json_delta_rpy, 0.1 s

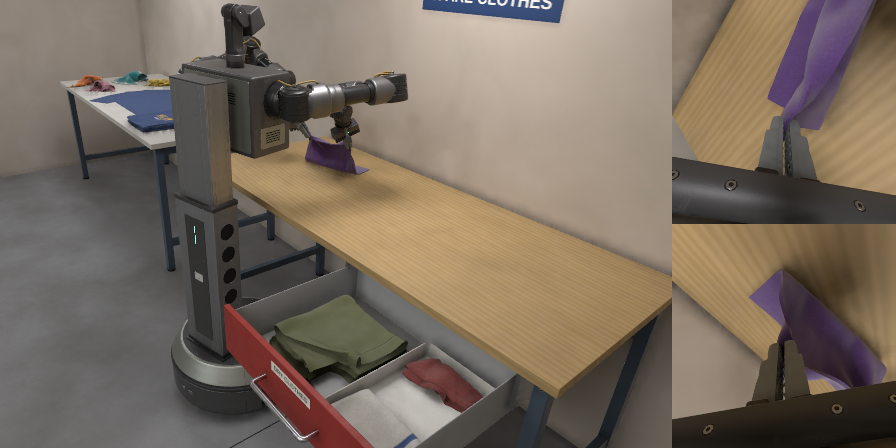R 545 -141 313, 55 17 -82, -76 52 -40, 4. L 544 89 314, 55 -16 -82, -83 -23 -51, 4. Base. Camera -1178 -1366 968, 72 53 -44, 61 -79 4

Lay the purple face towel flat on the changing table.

{"right": {"position": {"x": -9.6, "y": -0.3, "z": -8.3}, "rotation": {"roll": 0.5, "pitch": 0.7, "yaw": -0.6}, "grip": 0.06}, "left": {"position": {"x": -9.4, "y": -0.1, "z": -8.5}, "rotation": {"roll": -0.2, "pitch": 0.7, "yaw": 0.2}, "grip": 0.00}}
